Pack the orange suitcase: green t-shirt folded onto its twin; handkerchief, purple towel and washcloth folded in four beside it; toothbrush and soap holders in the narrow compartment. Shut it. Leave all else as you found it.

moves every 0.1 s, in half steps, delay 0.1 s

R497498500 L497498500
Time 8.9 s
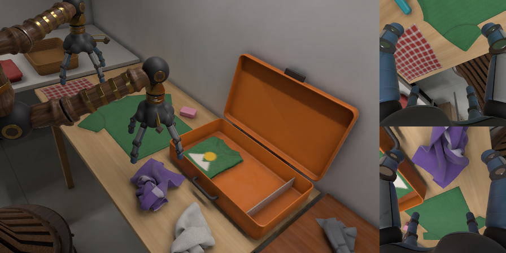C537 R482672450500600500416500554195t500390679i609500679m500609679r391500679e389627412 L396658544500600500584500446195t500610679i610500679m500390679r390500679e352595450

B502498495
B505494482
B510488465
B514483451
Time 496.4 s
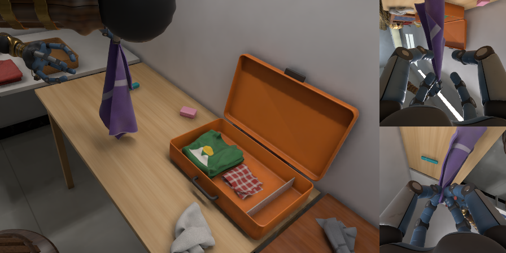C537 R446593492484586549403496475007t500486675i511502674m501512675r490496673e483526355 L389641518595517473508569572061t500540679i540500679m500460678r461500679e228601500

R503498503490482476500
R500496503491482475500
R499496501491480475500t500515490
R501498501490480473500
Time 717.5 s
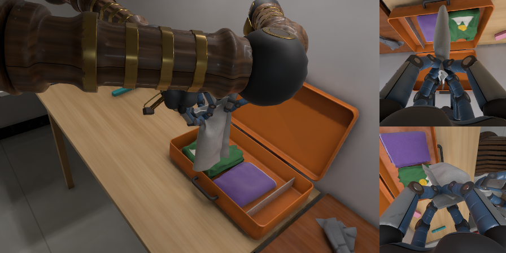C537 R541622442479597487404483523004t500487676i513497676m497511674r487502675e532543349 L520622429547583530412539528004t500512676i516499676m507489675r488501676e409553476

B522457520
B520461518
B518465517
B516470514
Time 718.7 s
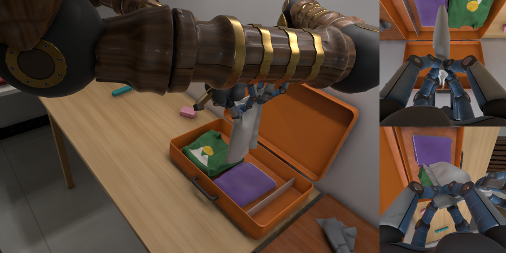C537 R566621455481597485402483512004t500487676i513497676m497511674r487502675e568543362 L547621440543583535410539519004t500512676i516499676m507489675r488501676e431553475

hold
R499498499
hold
hold
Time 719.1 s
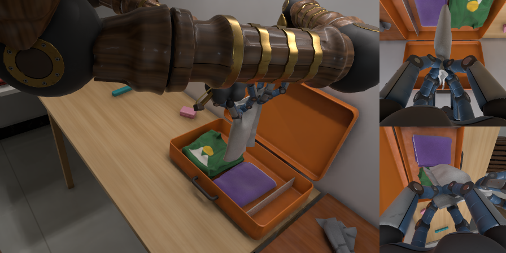C537 R566622455481597485402483512004t500487676i513497676m497511674r487502675e568543362 L548622440543583535410539519004t500512676i516499676m507489675r488501676e432553475

hold
hold
hold
hold
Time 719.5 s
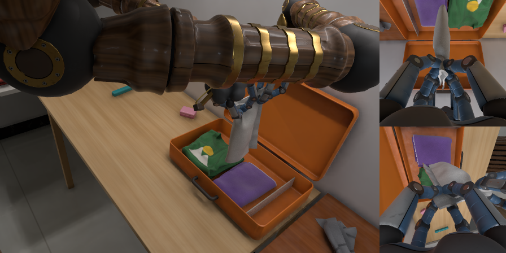C537 R566621455481597485402483512004t500487676i513497676m497511674r487502675e568543362 L547622440543583535410539519004t500512676i516499676m507489675r488501676e431553475

hold
hold
R496502499 L496502499
R496514499e496520510 L496514499e501518499
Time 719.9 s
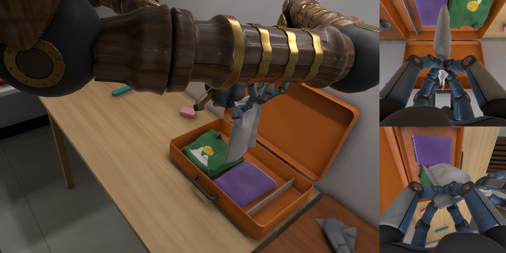C537 R566622455481597485402483512004t500487676i513497676m497511674r487502675e568543362 L547622440543583535410539519004t500512676i516499676m507489675r488501676e431553475

R497530500e496536510 L496530499e501534499
R497542500e496546510 L497542500e503546497
R499548499e496550510 L497548500e501550496
R499540499e497544508 L496540499e501542499
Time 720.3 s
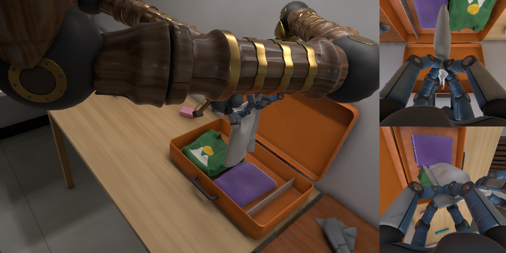C537 R566628455481597485402483512004t500487676i513497676m497511674r487502675e568549362 L547628440543583535410539519004t500512676i516499676m507489675r488501676e431559475

R496534499e497540508 L496534499e501538499
R496528499e497538508 L496528499e501538499
R497516500e497528508 L496516499e503528500
hold
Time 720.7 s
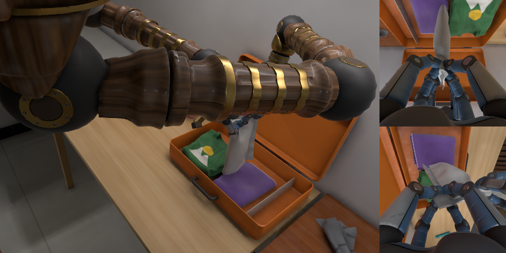C537 R566637455481597485402483512004t500487676i513497676m497511674r487502675e568558362 L547637440543583535410539519004t500512676i516499676m507489675r488501676e431568475

hold
hold
hold
hold
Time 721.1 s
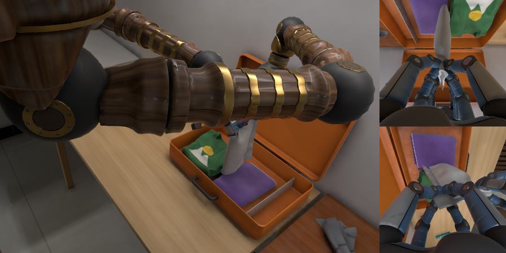C537 R566638455481597485402483512004t500487676i513497676m497511674r487502675e568559362 L547638440543583535410539519004t500512676i516499676m507489675r488501676e431569475

hold
hold
R497502497 L497502497
R499506499 L497506497
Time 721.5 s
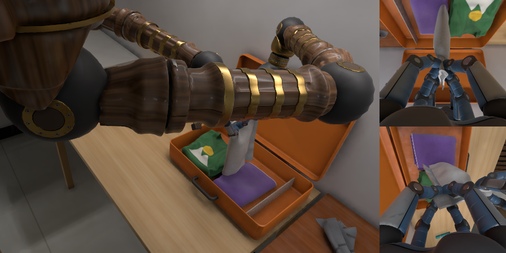C537 R566638455481597485402483512004t500487676i513497676m497511674r487502675e568559362 L547638440543583535410539519004t500512676i516499676m507489675r488501676e431569475

R500512497 L500512497
R503514497 L500514497
R504518496499500499500 L501518496499500499500
R503520494 L504520493
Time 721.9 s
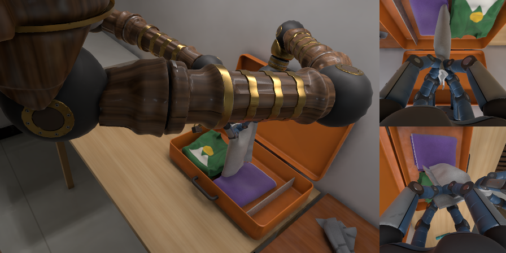C537 R567641455481597485402483512004t500487676i513497676m497511674r487502675e568561362 L548640440543583535410539519004t500512676i516499676m507489675r488501676e432571474

R504520493499500499500 L506522492499500499500
R508518492497498497500 L506520489
R511518489 L507518487499502496500
R510518487497500497500 L508516486e510508487
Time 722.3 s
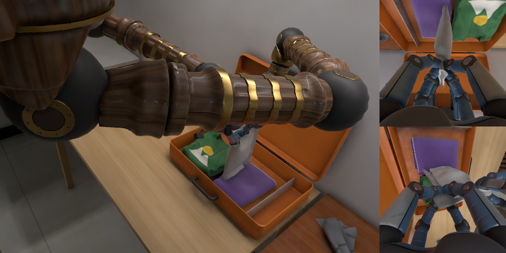C537 R569646453482597483402484512004t500487676i513497676m497511674r487502675e567563362 L550646438544583534410540518004t500512676i516499676m507489675r488501676e433574472

R513516484497500497500 L510516484497500497500
R514514483497500497500 L513514482496500496500
R514514483497500497500 L513514482496502496500
R513514484496498496500e497500508 L513514482
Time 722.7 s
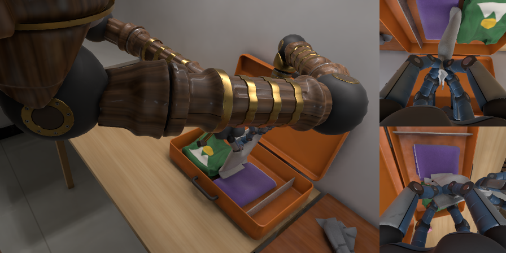C537 R572650450483597481402486513004t500487676i513497676m497511674r487502675e568565361 L553650435546583532411542518004t500512676i516499676m507489675r488501676e435577470

R513516484496498496500 L511516483497502497500
R511516486496500496500 L511516483496502496500
R510516484497500497500 L510516482496502496500
R510516484497498497500 L508516483496500496500
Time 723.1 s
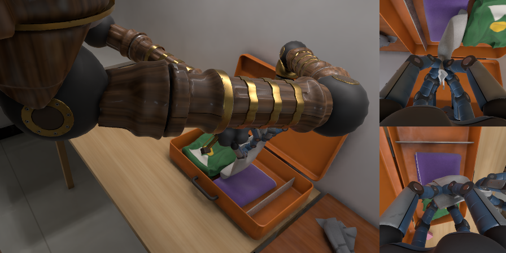C537 R576654446486597478401488512004t500487676i513497676m497511674r487502675e568565361 L557654432548583529412545518004t500512676i516499676m507489675r489501676e436580467

R510516484496498496500 L508516483496500496500
R510514487 L507514484497502497500
R507512490499500496500 L506512489497502497500
R504510490497500497500 L504510490e506504492
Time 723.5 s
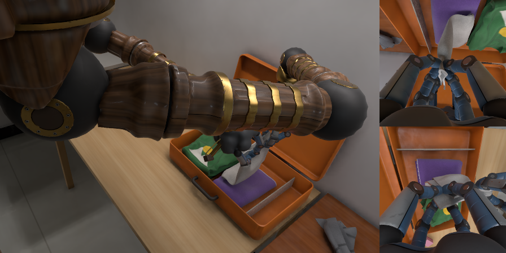C537 R579658443488596476401490512004t500487676i513497676m497511674r487502675e567567360 L560658428550582526413547517004t500512676i516499676m507489675r489501676e437583464

R503506492497500497500 L501508490497502497500
R503504494 L501504493
hold
L497498497
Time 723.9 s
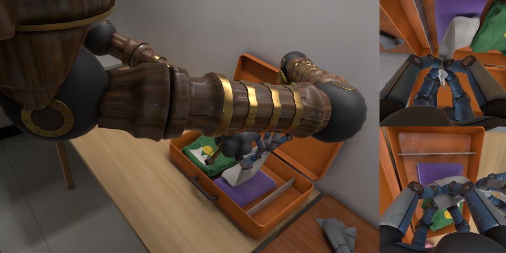C537 R580660442489596474401492512004t500487676i513497676m497511674r487502675e567568359 L561660427551582525414548518004t500512676i516499676m507489675r489501676e438584464

hold
hold
hold
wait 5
R500500497 L499500496
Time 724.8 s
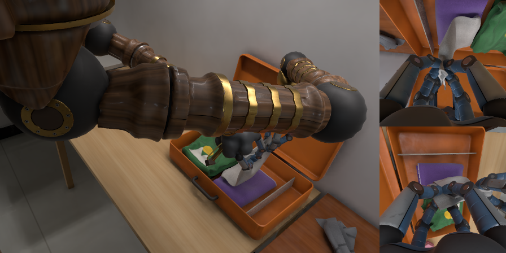C537 R580660441490596474401492512004t500487676i513497676m497511674r487502675e567568359 L562660426551582524414548518004t500512676i516499676m507489675r489501676e438584463

R503504494 L501502493
R503506492499500499500 L503506492500500497500
R504508490 L504508490
R506510492497498497500 L504510490497500497500
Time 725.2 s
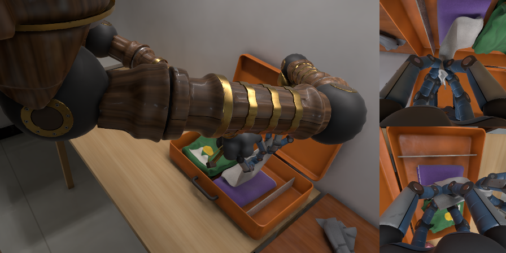C537 R581662440490596474401493512004t500487676i513497676m497511674r487502675e567568359 L563662425552582524415549518004t500512676i516499676m507489675r489501676e438585462

R507512490 L504512490
R504516490497500497500e496504513 L504516490497502497500
R506518489496500496500 L503518489496502496500
R504518493496498496500 L501518490496502496500
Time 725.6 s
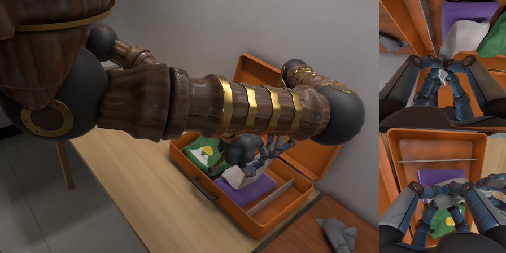C537 R583666438492595471401495512004t500487676i513497676m497511674r487502675e567569359 L565665423553582522416551517004t500512676i516499676m507489675r489501676e439587460

R503520494496498496500 L501520493494502494500
R501520496494500494500 L500522494494502494500e494516497
R500520497493500493500 L499522496494502494500e493516499
R499520499493498493500 L497520497493502493500e487520501
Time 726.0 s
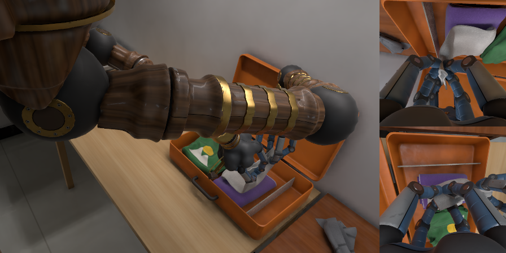C537 R584671437495594467401499511004t500487676i513497676m497511674r487502675e566571362 L566671421556581518417554516004t500512676i516499676m507488675r489501676e438591460

R496520501493498493500 L494520500493502493500e484520504
R492516506493498493500 L492516506493504493500
R489514508494500494500 L489514508494504494500
R489512511494500494500 L486512511494502494500
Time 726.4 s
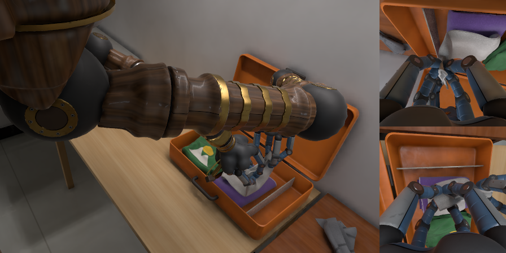C537 R584675437500593462401504510004t500487676i513497676m497511674r487502675e564573367 L565675422560579513420558515004t500511676i516499676m507488675r489501676e434595461

R490510510496498496500 L487510510496502496500
R489506508497498497500 L489508508496502496500
R492502506497500497500 L490504504
R494500503 L493500501
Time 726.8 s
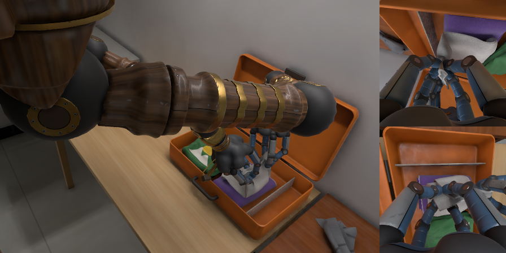C537 R582678439502591459401507509004t500487676i513497676m497511674r487502675e562575372 L564678424562578510422561514004t500511676i516499676m507488675r489500676e430598464

hold
L496498499
L496498499
R497494500
R497490500501500501500 L496490499
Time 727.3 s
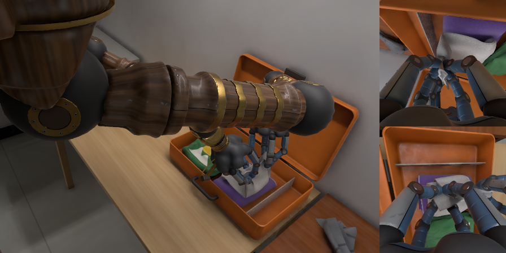C537 R582678440502591459401507510004t500487676i513497676m497511674r487502675e562575373 L563678424563577509422561514004t500511676i516499676m507488675r489500676e429599464

R497484500503500503500 L494482500503498503500
R496476501506500503500 L496476501507498504500
R496470501507500504500 L494472500507498504500
R494464503507502507500e507486490 L493466501506496506500e517472500
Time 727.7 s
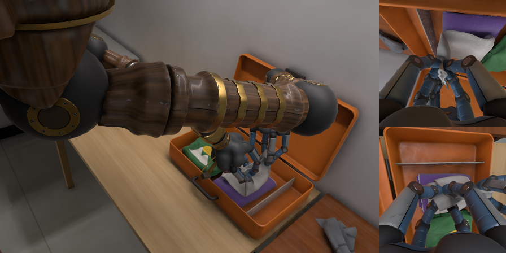C537 R582675440501592461401505510004t500487676i513497676m497511674r487502675e563574370 L563675425561578512421560515004t500511676i516499676m507488675r489501676e430597465

R492462506508502508500e507484490 L492460506507496507500e520466500
R492458508510502507500 L490458507508496508500e521464499
R490456510510502507500 L489458508510496507500
R486456511508502508500 L486458511510496507500
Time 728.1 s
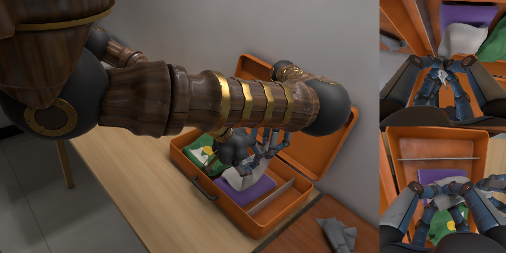C537 R581667441496594467401500511004t500487676i513497676m497511674r487502675e565569366 L562667426557580518418555516004t500511676i516499676m507488675r489501676e433590465

R486458514508502508500 L484458513507498507500
R483460517508500508500 L483460517507498507500
R480460520507500507500 L480462520507496507500
R480462523508502506500e500488508 L480462520507496507500
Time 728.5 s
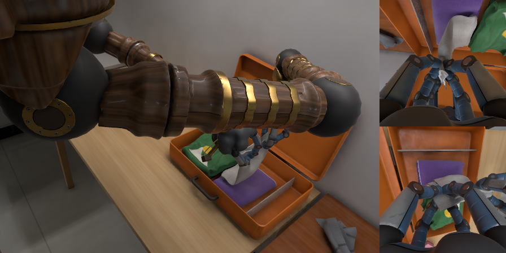C537 R578659445490596474401493512004t500487676i513497676m497511674r487502675e567567363 L559659430552582524415549518004t500512676i516499676m507488675r489501676e434584467

R480462523508502506500 L479462521507496504500e504468510
R480460520506500506500 L477462520507496504500e501470510
R480460520506500506500 L480462520506498506500
R480460520506502506500 L480462520506498506500
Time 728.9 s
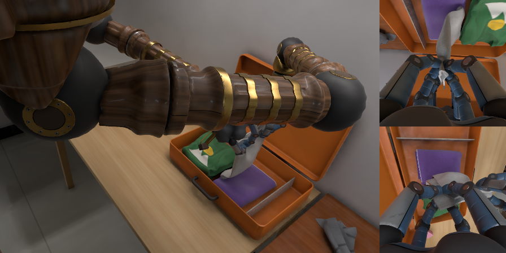C537 R574651450486597479401488512004t500487676i513497676m497511674r487502675e567564363 L555651435548582530413545518004t500512676i516499676m507489675r489501676e434577470

R480460520506502506500 L480460520506498506500
R477462523507500504500 L480462520504498504500
R477466523506500503500 L477466520504498504500
R477470525 L476470524e490478516
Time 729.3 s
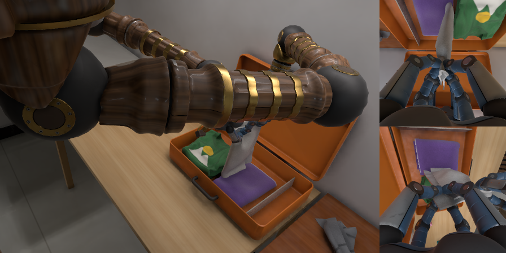C537 R570643455482597483402484512004t500487676i513497676m497511674r487502675e567562363 L551643440545583533411541519004t500512676i516499676m507489675r489501676e432572474

R476476527 L475476525
R473482530e487494538 L472482528500498500500
R472484531e486494540 L472484531
R472486531e486494537 L472486528
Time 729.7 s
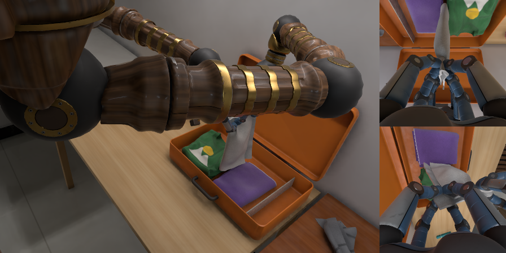C537 R565638461482597484402483512004t500487676i513497676m497511674r487502675e566560368 L546638446544583535410540518004t500512676i516499676m507489675r489501676e428569478

R473488527 L472488528
R475490525 L476490524
R479492521501500501500 L479494521
R483496517 L482498516
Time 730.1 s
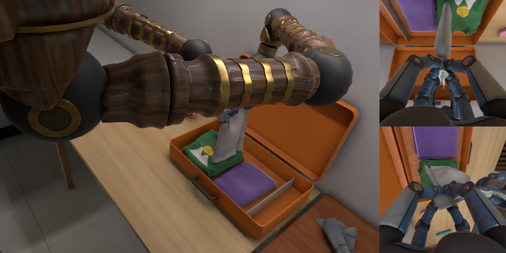C537 R559635468482597484402484512004t500487676i513497676m497511674r487502675e564558374 L541635453544583535410540518004t500512676i516499676m507489675r489501676e422568483

R487496513 L484498513e490494507
Le499494501
L494496500
hold
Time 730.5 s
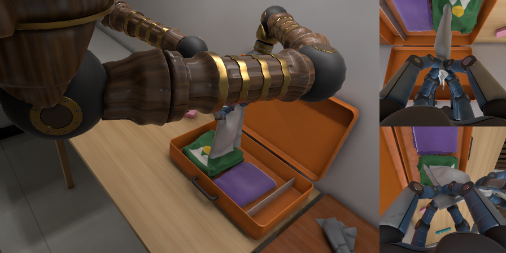C537 R557635471481597485402483512004t500487676i513497676m497511674r487502675e562558377 L538635456544583535410540518004t500512676i516499676m507489675r489501676e419567485

R497498500
hold
L496498499
hold
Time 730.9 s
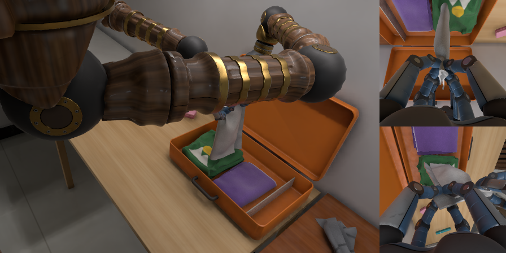C537 R557635471481597485402483512004t500487676i513497676m497511674r487502675e562559377 L538635456544583535410540518004t500512676i516499676m507489675r489501676e419567485

hold
hold
hold
hold
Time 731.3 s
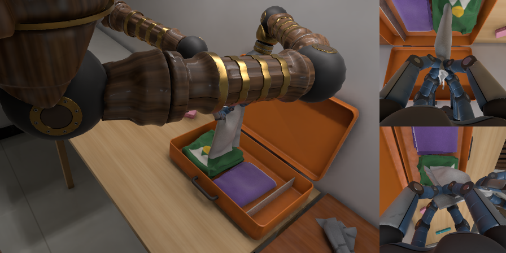C537 R557635471481597485402483512004t500487676i513497676m497511674r487502675e562559377 L538635456544583535410540518004t500512676i516499676m507489675r489501676e419567485

hold
hold
hold
hold
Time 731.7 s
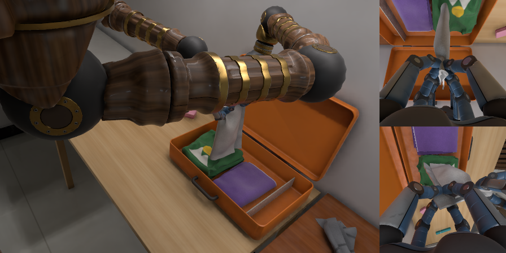C537 R557635471481597485402483512004t500487676i513497676m497511674r487502675e562559377 L538635456544583535410540518004t500512676i516499676m507489675r489501676e419567485

hold
hold
hold
R500496494 L501498493
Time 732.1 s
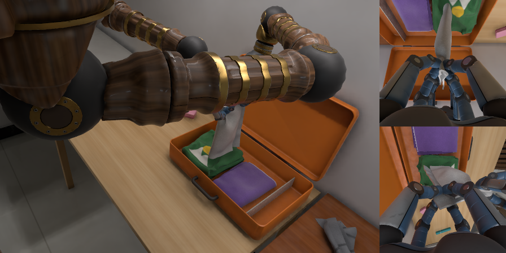C537 R557635471481597485402483512004t500487676i513497676m497511674r487502675e562559377 L538635456544583535410540518004t500512676i516499676m507489675r489501676e419567485

R506496489 L504496487
R511496483 L510496482
R514496477 L514496477
R518496473 L516496473
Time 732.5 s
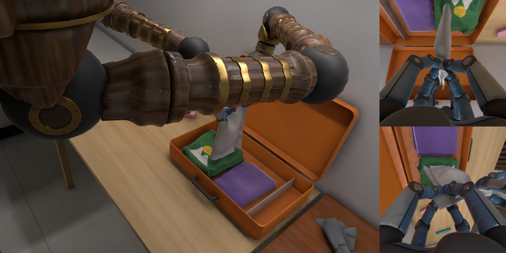C537 R559635469481597485402483512004t500487676i513497676m497511674r487502675e563559375 L540635454544583535410540518004t500512676i516499676m507489675r489501676e421567484

R521496470 L520496469
R524498467e507498482 L523496466
R525498466e508494480 L524496465
R525496463 L524496465e532498473
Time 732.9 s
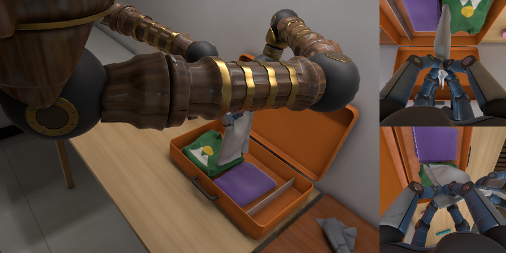C537 R564635462481597485402483512004t500487676i513497676m497511674r487502675e566558369 L545635447543583535410539518004t500512676i516499676m507489675r489501676e427568479

R524496465 L523496463e535496470
R525496466 L525494463e534496469
R524498465 L525498463
R527496465 L525498463
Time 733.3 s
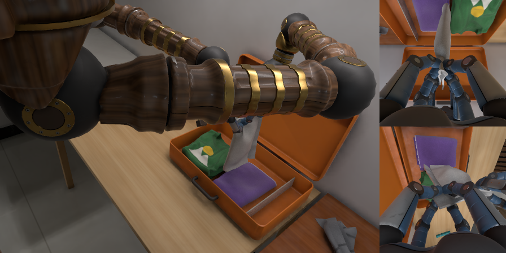C537 R570635455481597485402483512004t500487676i513497676m497511674r487502675e568557362 L551635440543583535410539518004t500512676i516499676m507489675r489501676e434567473

R525498463 L524498462
R525498463 L524498462
R527500465 L525500460
R528502463 L527502462e534498460
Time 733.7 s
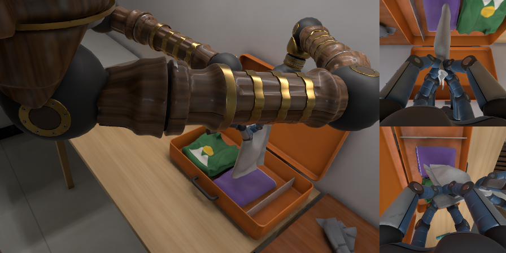C537 R576635447481597485402483512004t500487676i513497676m497511674r487502675e570558354 L558635431543583535410539518004t500512676i516499676m507489675r489501676e441568466

R527504465 L525502463
R523504469 L521502467
R517506475e501502490 L516506473
R513510482e500502494 L511512480
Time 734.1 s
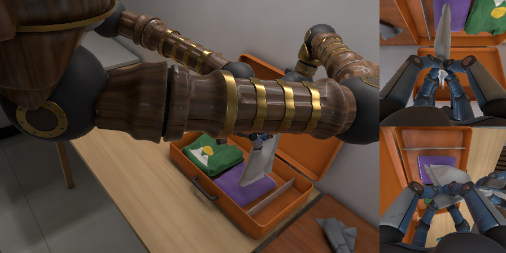C537 R583636439481597485402482512004t500487676i513497676m497511674r487502675e571559348 L564636424543583535410539518004t500512676i516499676m507489675r489501676e447568458

R507514487 L508516486
R503516492 L503516489
R503514494 L501512493
R500512497 L497510497
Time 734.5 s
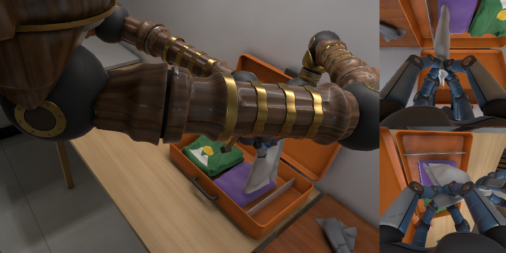C537 R585640436481597485402483512004t500487676i513497676m497511674r487502675e571560346 L566640420543583535410539518004t500512676i516499676m507489675r489501676e449570454

R496508501 L494508500
R493510504 L492510503
R492512506 L490514507
R489516508 L489516508
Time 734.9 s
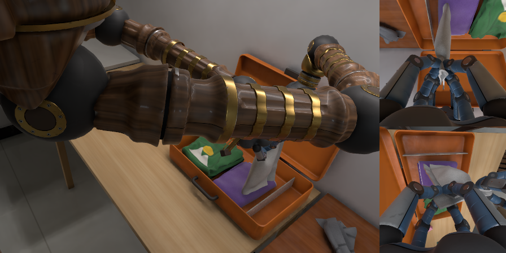C537 R585643436481597485402483512004t500487676i513497676m497511674r487502675e571562346 L566643420543583535410540518004t500512676i516499676m507489675r489501676e449571454

R489518511 L487516510
R486518514501500501500 L484518513503500500500
R483516517503502503500 L482520516504500501500e499506501
R482516518506502503500 L480518517504498504500e500502500
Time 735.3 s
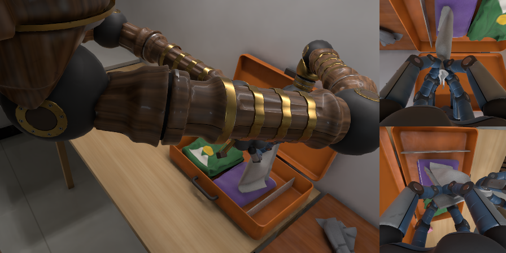C537 R583647438480597485402482512004t500487676i513497676m497511674r487502675e570565348 L564647423544583535410539518004t500512676i516499676m507489675r489501676e447574456

R483516517506500503500 L480516517504498504500e500504500
R483518517506500503500e494514514 L482518516504498504500
R483518517 L483518517503498503500
R484520516503500503500 L482520516504498501500
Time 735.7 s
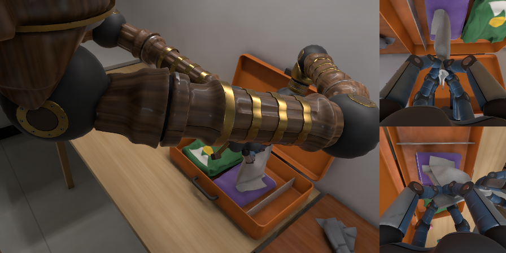C537 R580652443478597489403479512004t500487676i513497676m497511674r487502675e570568350 L561652427541583539409536519004t500512676i516499676m507489675r489501676e446574457

R484520516503500503500r525498483 L483520514504498501500
R484518513504502501500 L484518513503500503500
R486516511504502501500 L486516511503500503500
R487514510 L487514510
